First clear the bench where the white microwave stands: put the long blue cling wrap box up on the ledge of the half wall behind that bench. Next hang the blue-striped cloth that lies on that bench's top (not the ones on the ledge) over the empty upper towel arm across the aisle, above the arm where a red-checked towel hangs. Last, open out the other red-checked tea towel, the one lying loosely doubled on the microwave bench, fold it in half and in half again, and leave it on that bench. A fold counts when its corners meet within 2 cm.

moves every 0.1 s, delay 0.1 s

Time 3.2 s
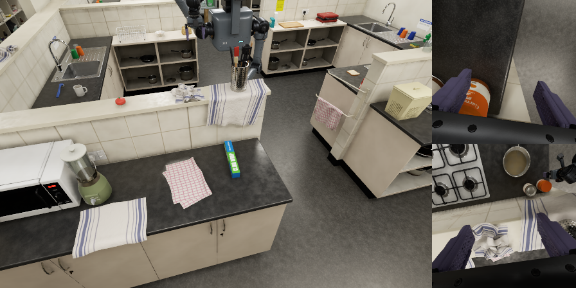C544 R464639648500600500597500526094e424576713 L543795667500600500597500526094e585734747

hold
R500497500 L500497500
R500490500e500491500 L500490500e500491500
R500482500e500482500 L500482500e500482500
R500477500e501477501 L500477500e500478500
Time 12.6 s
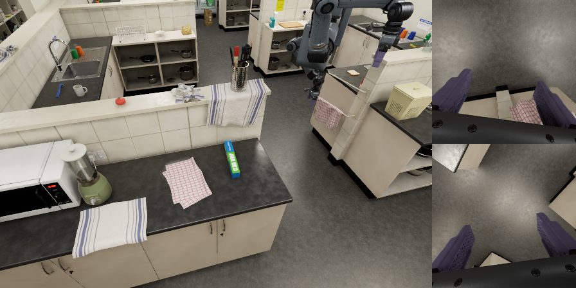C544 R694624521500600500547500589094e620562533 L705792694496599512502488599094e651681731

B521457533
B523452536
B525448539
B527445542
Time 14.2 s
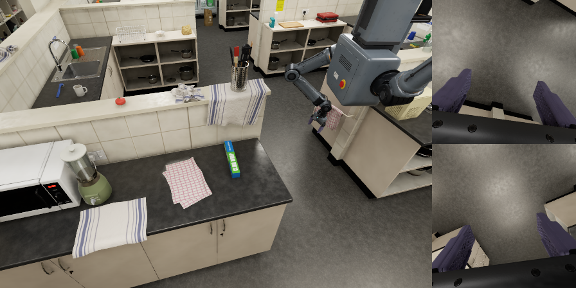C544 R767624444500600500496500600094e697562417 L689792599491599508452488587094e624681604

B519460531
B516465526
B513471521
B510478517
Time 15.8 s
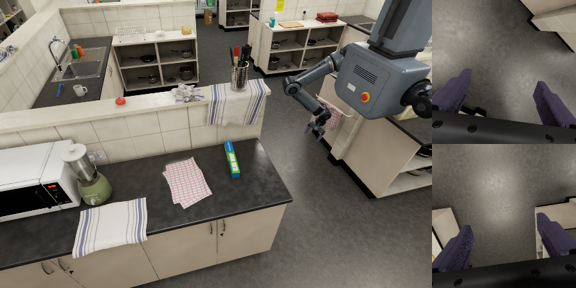C544 R791624452500600500468500595094e730562410 L673792579489599505429488570094e606682567

B483513561
B481514565
B479515569
B478515573
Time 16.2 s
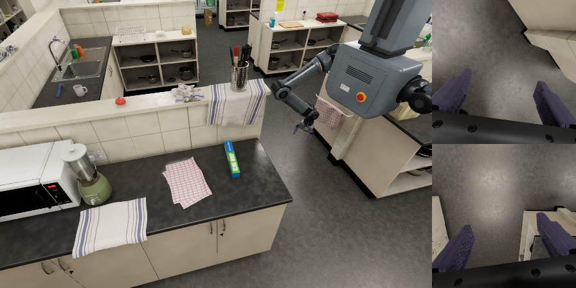C544 R790624476500600500450500587094e738562422 L650792578488599503417488555094e586682552

B478515576
B477516578
B477517580
B476517582
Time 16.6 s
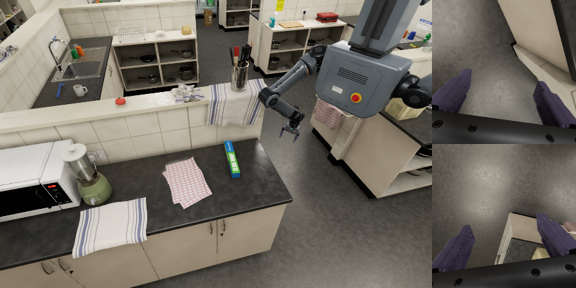C544 R783624503500600500431500573094e745562440 L622792569487599500407488534094e566682529

B476517582
B475517583
B476517582
B476517581
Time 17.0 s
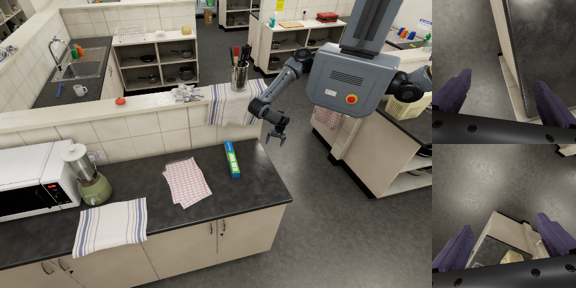C544 R768624530500600500415500553094e747562459 L596792553488599497401488509094e552682500

B477517580
B477516578
B478515575
B479515571
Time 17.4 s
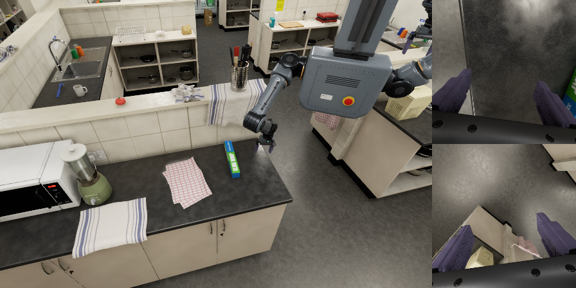C544 R748624552500600500405500531094e745562477 L575792532489599494402488485094e546682470

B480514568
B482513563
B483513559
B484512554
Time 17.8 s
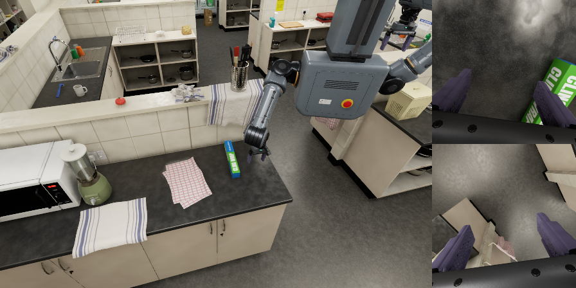C544 R728624565500600500401500511094e740562492 L562792511490599492407488465094e546681445

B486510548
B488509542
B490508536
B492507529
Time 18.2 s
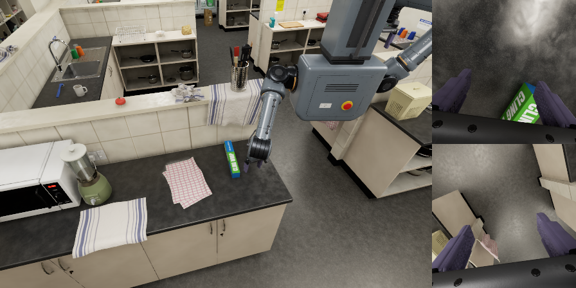C544 R713624572500600500400500498094e736562499 L557792497491599491412488453094e548681432

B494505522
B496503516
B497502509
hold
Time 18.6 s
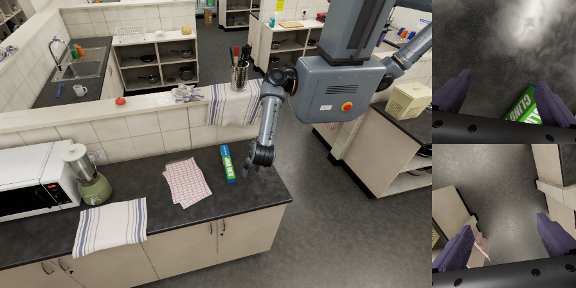C544 R704624575500600500401500490094e733562504 L554792488492599490416488447094e551681422

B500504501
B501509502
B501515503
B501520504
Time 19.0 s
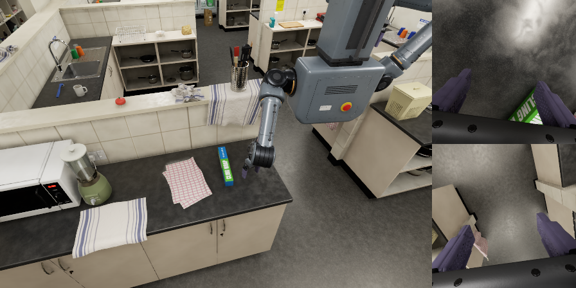C544 R702624575500600500401500489094e731562504 L552792487492599490416488446094e549682422

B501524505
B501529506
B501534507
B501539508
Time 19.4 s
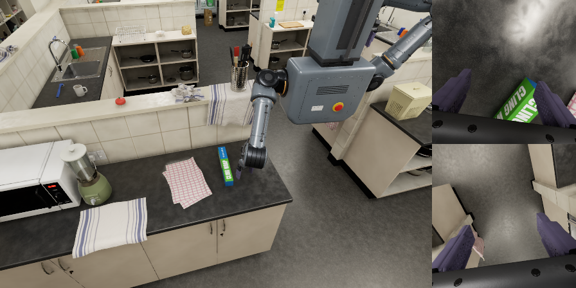C544 R688624575500600500401500488094e717562505 L540792485492599490417488445094e536682420

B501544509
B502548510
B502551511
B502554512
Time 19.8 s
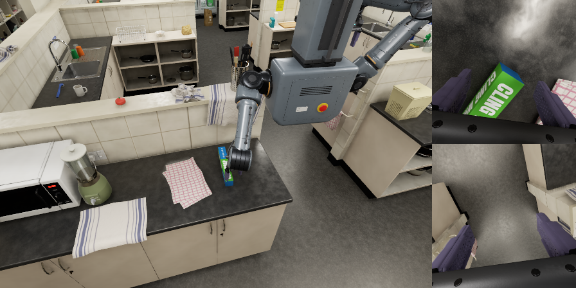C544 R666624576500600500401500485094e695562506 L520792481492599490419488443094e517682415

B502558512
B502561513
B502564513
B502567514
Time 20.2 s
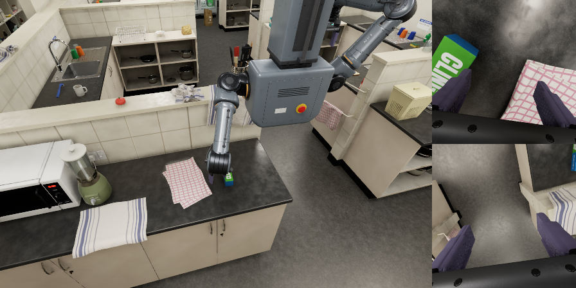C544 R636624575500600500402500481094e668562507 L494792475493599489421488439094e493682409

B502569514
B502570515
B502571515
B502572515
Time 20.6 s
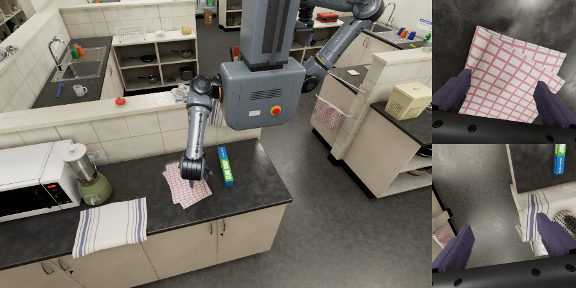C544 R606624573500600500403500477094e644562507 L468792468493599489424488436094e473682403

B502573515
B502573515
B502573515
B502573516
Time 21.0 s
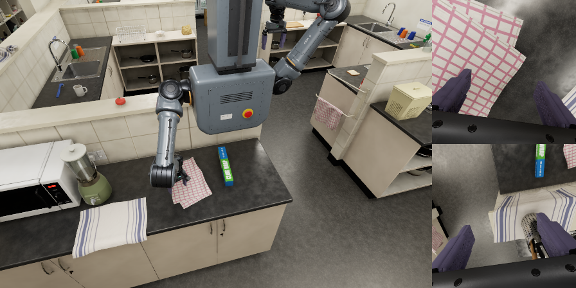C544 R566624569500600500404500472094e602562504 L433792456494599489427488433094e438682390

B502572515
B502570515
B502568514
B502567514
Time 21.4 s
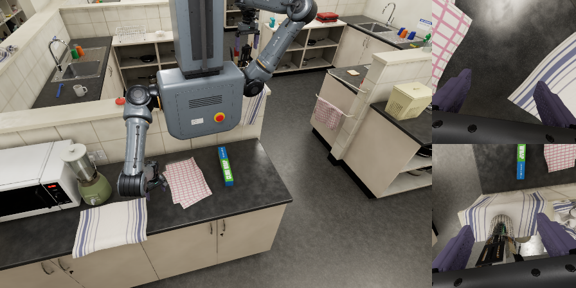C544 R530624563500600500405500468094e570562500 L403792445494599489430488429094e411682379

B502564513
B501561513
B501559513
B502556512
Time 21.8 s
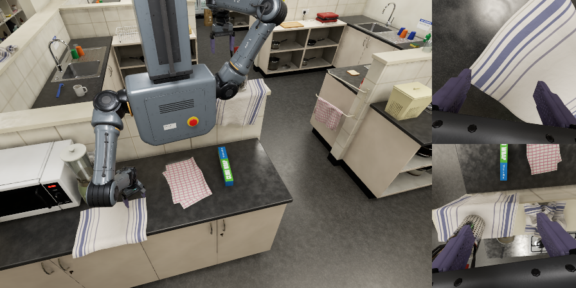C544 R499624557500600500407500464094e543562496 L377792433495599488433488426094e389682368

B502552511
B502547510
B502543509
B501539508
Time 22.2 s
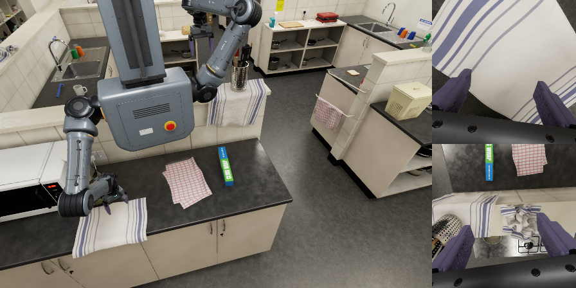C544 R477624552500600500408500461094e525562492 L359792424495599488436488424094e375682361

B501535507
B501530506
B501525505
B501520504
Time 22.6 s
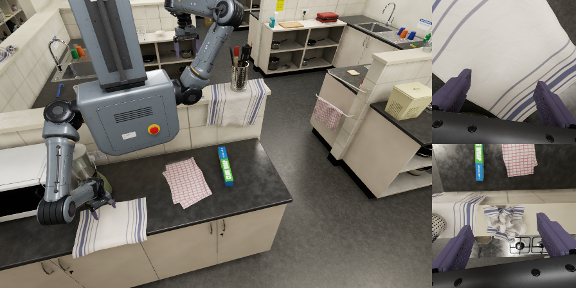C544 R459624547500600500409500459094e507562488 L343792417496599488437488423094e360682353

B501515503
B500510502
B500505501
hold
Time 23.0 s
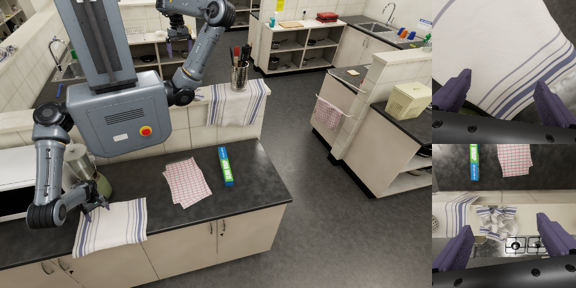C544 R452624545500600500409500458094e502562487 L338792414496599488438488422094e356682351

hold
hold
hold
R506515499
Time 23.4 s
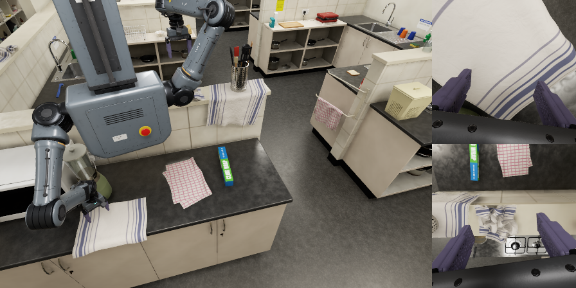C544 R452624545500600500409500458094e502562487 L338792414496599488438488422094e356682351

R514530498499501501500e522515502
R519540496499502502500e527518499
R520545496499502502500e530523502
R521548496499502502500
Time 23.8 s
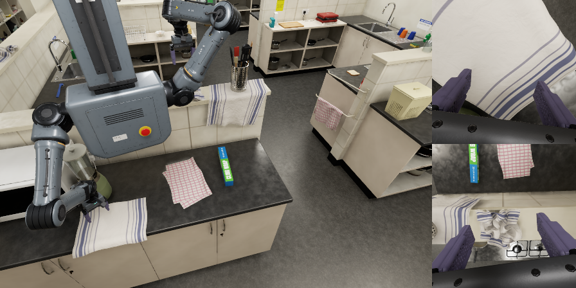C544 R457635544499600499409498460094e510567488 L338792414496599488438488422094e356681351

R521548496e526525502
R521547496500502501500e519519497
R522547496499502502500e519522499
R522547496499502502500e521526502
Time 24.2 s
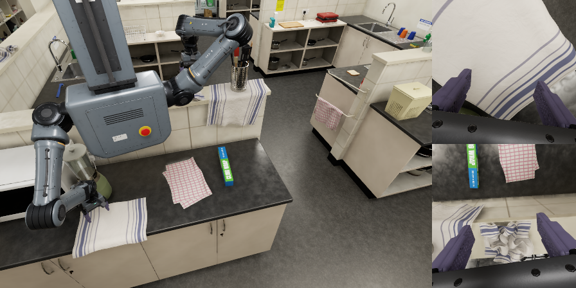C544 R468659542496600497407495463094e524581489 L338792414496599488438488422094e356682351

R521547496499502501500e519526502
R522547496499502501500e515523501
R522547496500502501500e513520499
R522547496500502501500e510516499
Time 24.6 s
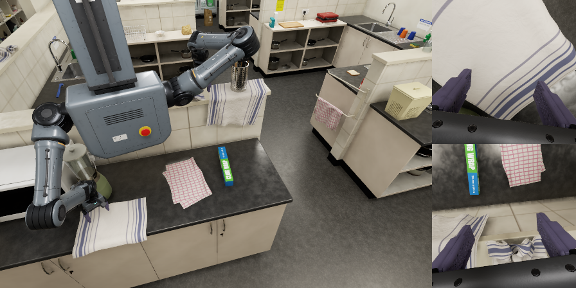C544 R477680541492600496407491465094e532591490 L338792414496599488438488422094e356681351

R522548495499502501500e507513501
R522547496499502501500
R522546496499502502500
R522547496
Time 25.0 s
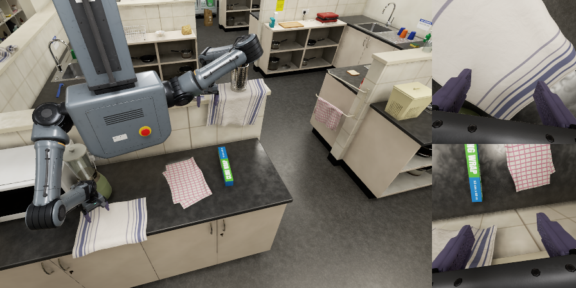C544 R487702539490599494406489468094e534597492 L338792414496599488438488422094e356682351

R522547496500502501500
R521547496500502501500
R521547495500502501500
R521547494500502501500
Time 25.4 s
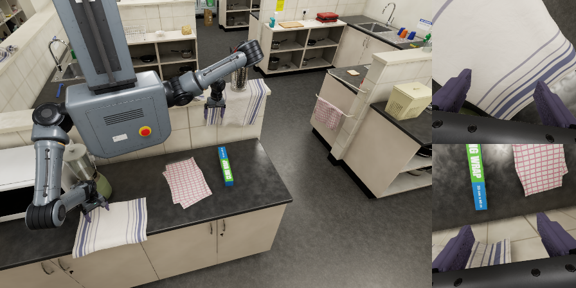C544 R495720538488599494405486471094e536603495 L338792414496599488438488422094e356682351

R520547493501502501500
R519547492503503501500
R518548489504503500500
R516547487505503499500
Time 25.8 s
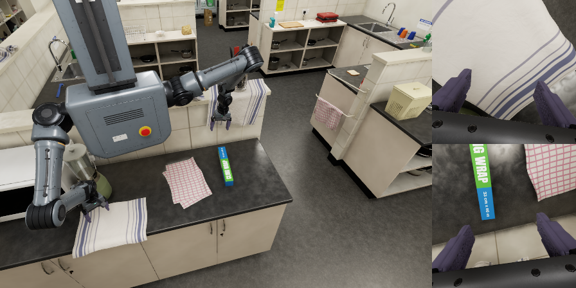C544 R505744534485599496405485474094e537614501 L338792414496599488438488422094e356682351

R515547486507503499500
R514547484508503499500
R513546482509504498500
R511546481511504497500
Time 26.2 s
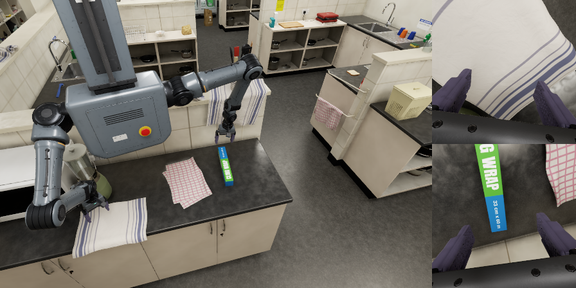C544 R512765528487599507403489477094e538627506 L338792414496599488438488422094e356682351

R510545479512504497500
R508541478512504497500
R506536479512504497500
R504529483510503498500
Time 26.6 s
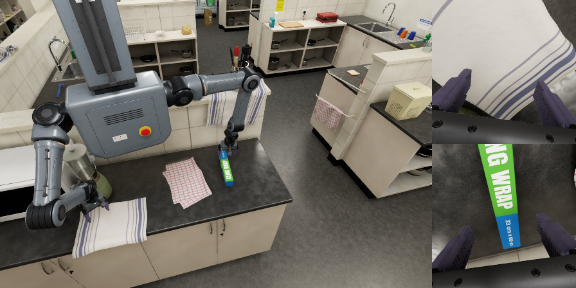C544 R516785518492597525402496482094e537645508 L338792414496599488438488422094e356682351

R503521487508502498500
R502511494
hold
hold
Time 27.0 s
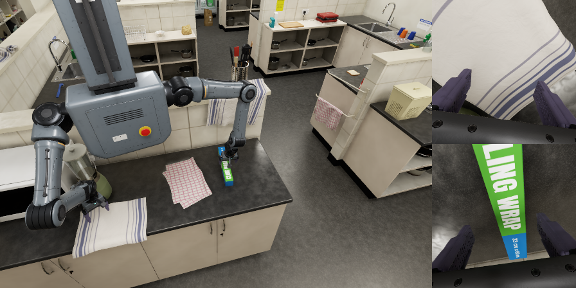C544 R517792514495594534401500484094e535654507 L338792414496599488438488422094e356682351

R500499501500501500500
hold
hold
R495508509502499500500
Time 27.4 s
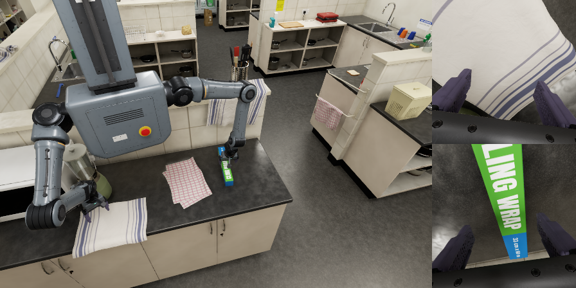C544 R518792514495594534401500485094e535654507 L338792414496599488438488422094e356682351

R492516517505499501500
R491521519505500501500
R494522515503500500500
R495522511502500500500
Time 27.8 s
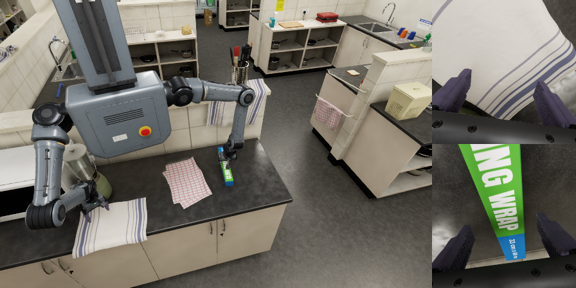C544 R515799520494592539401500484094e532663507 L338792414496599488438488422094e356682351

R497522507
R499520505
R499516504
R500509502
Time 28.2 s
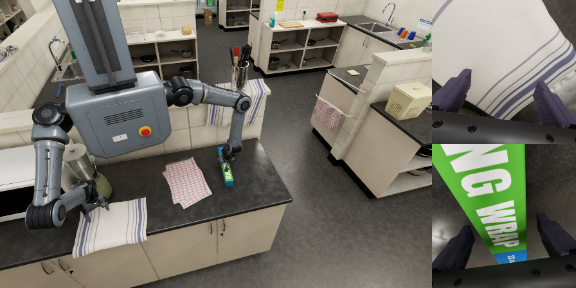C544 R513808524494591540401500484094e529671506 L338792414496599488438488422094e356682351

R500503500
hold
hold
R500500500500500500497
